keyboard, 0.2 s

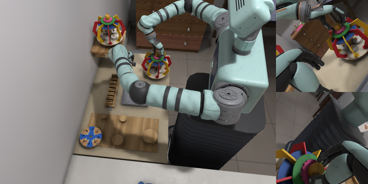R 117 908 938, 0 100 0, 72 0 -69, 30, tips 13 18 105, 18 61 106, 3 60 105. L -51 871 817, 3 100 3, -30 3 -95, 61, tips 13 -3 105, 18 -76 105, 3 -76 105. Base. Camera 1082, 0 81 58, 100 0 0

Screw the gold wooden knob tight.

R> s1 e1 x12 thumb 0 3 0 index 0 -3 0 middle 0 -3 0
